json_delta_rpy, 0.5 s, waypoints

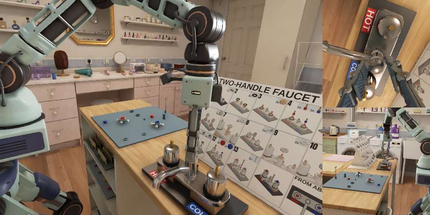R 392 -401 126, 0 0 -100, 77 64 0, 39. Base. Camera 90 -685 362, 55 77 -31, 82 -57 3

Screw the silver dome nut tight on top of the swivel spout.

{"arm": {"position": {"x": 1.7, "y": -0.1, "z": -0.1}, "rotation": {"roll": 0.0, "pitch": 0.0, "yaw": 35.9}}, "base": {"forward": 0.0, "left": -0.1, "turn_left": 0.0}}
